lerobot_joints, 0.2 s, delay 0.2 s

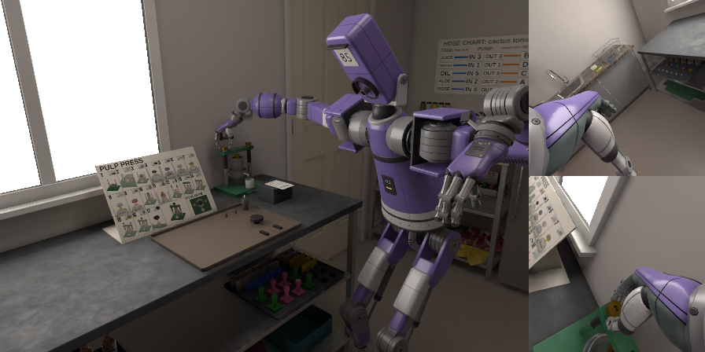R joints 88 103 -64 61 95 -55 2, 321 -768 225, 0 0 -100, 75 -66 0, 26, tips 16 26 124, 24 67 125, 6 66 125, -10 40 66. L joints 114 114 -60 123 96 -78 17, 329 452 322, 0 0 -100, -100 -9 0, 96, tips 15 12 123, 21 -106 124, 4 -106 125, -13 -107 122. Torso joints 433. Base. Camera 980 881 611, -44 -85 -29, -88 47 -3
{"right_j1.pos": 88.3, "right_j2.pos": 102.9, "right_j3.pos": -64.2, "right_j4.pos": 61.4, "right_j5.pos": 94.7, "right_j6.pos": -54.9, "right_j7.pos": 1.5, "right_grip.pos": 27, "right_thumb_x.pos": 15.7, "right_thumb_y.pos": 25.6, "right_thumb_z.pos": 124.2, "right_index_x.pos": 23.9, "right_index_y.pos": 66.7, "right_index_z.pos": 124.9, "right_middle_x.pos": 5.8, "right_middle_y.pos": 66.3, "right_middle_z.pos": 124.6, "right_ring_x.pos": -10.0, "right_ring_y.pos": 40.5, "right_ring_z.pos": 65.8, "left_j1.pos": 114.1, "left_j2.pos": 113.5, "left_j3.pos": -59.9, "left_j4.pos": 122.5, "left_j5.pos": 96.2, "left_j6.pos": -77.9, "left_j7.pos": 16.5, "left_grip.pos": 100, "left_thumb_x.pos": 15.1, "left_thumb_y.pos": 12.0, "left_thumb_z.pos": 123.1, "left_index_x.pos": 21.1, "left_index_y.pos": -105.7, "left_index_z.pos": 124.2, "left_middle_x.pos": 4.0, "left_middle_y.pos": -106.2, "left_middle_z.pos": 125.3, "left_ring_x.pos": -12.5, "left_ring_y.pos": -106.9, "left_ring_z.pos": 121.5, "t1.pos": 433.2, "forward.pos": 0.0, "left.pos": 0.0, "turn_left.pos": 0.0}

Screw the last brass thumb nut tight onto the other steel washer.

{"right_j1.pos": 78.1, "right_j2.pos": 98.2, "right_j3.pos": -51.9, "right_j4.pos": 68.4, "right_j5.pos": 62.4, "right_j6.pos": -73.1, "right_j7.pos": 61.6, "right_grip.pos": 9, "right_thumb_x.pos": 17.0, "right_thumb_y.pos": 45.6, "right_thumb_z.pos": 118.7, "right_index_x.pos": 22.9, "right_index_y.pos": 57.4, "right_index_z.pos": 123.0, "right_middle_x.pos": 5.9, "right_middle_y.pos": 57.5, "right_middle_z.pos": 121.5, "right_ring_x.pos": -10.0, "right_ring_y.pos": 40.5, "right_ring_z.pos": 61.5, "left_j1.pos": 114.1, "left_j2.pos": 113.5, "left_j3.pos": -59.9, "left_j4.pos": 122.6, "left_j5.pos": 96.2, "left_j6.pos": -78.0, "left_j7.pos": 16.6, "left_grip.pos": 100, "left_thumb_x.pos": 15.1, "left_thumb_y.pos": 12.0, "left_thumb_z.pos": 123.1, "left_index_x.pos": 21.1, "left_index_y.pos": -105.7, "left_index_z.pos": 124.2, "left_middle_x.pos": 4.0, "left_middle_y.pos": -106.2, "left_middle_z.pos": 125.3, "left_ring_x.pos": -12.5, "left_ring_y.pos": -106.9, "left_ring_z.pos": 121.5, "t1.pos": 433.2, "forward.pos": 0.0, "left.pos": 0.0, "turn_left.pos": 0.0}
